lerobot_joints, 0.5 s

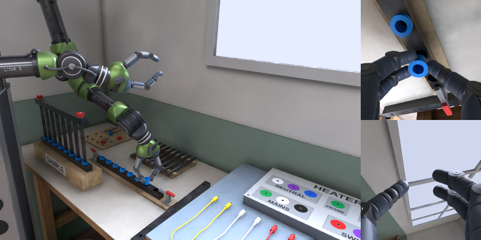R joints 0 -48 141 -1 -28 1, 404 -222 501, 97 0 25, -25 0 97, 30, tips 0 -24 146, 12 23 147, -12 23 147. L joints -51 11 57 -33 -41 -107, 396 -141 65, -7 -18 -98, 100 -4 -7, 14, tips 0 15 144, 12 -14 146, -12 -17 146. Torso joints 831. Base. Camera 191 -1000 619, 34 88 -34, 94 -35 3
{"right_j1.pos": -0.2, "right_j2.pos": -48.1, "right_j3.pos": 141.0, "right_j4.pos": -0.7, "right_j5.pos": -28.1, "right_j6.pos": 0.7, "right_grip.pos": 24, "right_thumb_x.pos": 0.0, "right_thumb_y.pos": -24.2, "right_thumb_z.pos": 145.7, "right_index_x.pos": 11.5, "right_index_y.pos": 22.9, "right_index_z.pos": 146.7, "right_middle_x.pos": -11.5, "right_middle_y.pos": 22.9, "right_middle_z.pos": 146.7, "left_j1.pos": -50.8, "left_j2.pos": 11.0, "left_j3.pos": 57.0, "left_j4.pos": -32.6, "left_j5.pos": -41.0, "left_j6.pos": -107.4, "left_grip.pos": 11, "left_thumb_x.pos": 0.0, "left_thumb_y.pos": 15.3, "left_thumb_z.pos": 144.0, "left_index_x.pos": 11.5, "left_index_y.pos": -13.7, "left_index_z.pos": 145.6, "left_middle_x.pos": -11.5, "left_middle_y.pos": -17.4, "left_middle_z.pos": 146.1, "t1.pos": 830.7, "forward.pos": 0.0, "left.pos": 0.0, "turn_left.pos": 0.0}

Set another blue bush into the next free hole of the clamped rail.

{"right_j1.pos": -0.2, "right_j2.pos": -48.1, "right_j3.pos": 141.0, "right_j4.pos": -0.8, "right_j5.pos": -28.1, "right_j6.pos": 0.8, "right_grip.pos": 24, "right_thumb_x.pos": 0.0, "right_thumb_y.pos": -24.5, "right_thumb_z.pos": 145.8, "right_index_x.pos": 11.5, "right_index_y.pos": 23.2, "right_index_z.pos": 146.8, "right_middle_x.pos": -11.5, "right_middle_y.pos": 23.2, "right_middle_z.pos": 146.8, "left_j1.pos": -50.3, "left_j2.pos": 11.2, "left_j3.pos": 55.7, "left_j4.pos": -32.8, "left_j5.pos": -39.6, "left_j6.pos": -107.1, "left_grip.pos": 0, "left_thumb_x.pos": 0.0, "left_thumb_y.pos": -0.6, "left_thumb_z.pos": 137.5, "left_index_x.pos": 11.5, "left_index_y.pos": -4.0, "left_index_z.pos": 142.0, "left_middle_x.pos": -11.5, "left_middle_y.pos": 2.0, "left_middle_z.pos": 137.5, "t1.pos": 830.7, "forward.pos": 0.0, "left.pos": 0.0, "turn_left.pos": 0.0}
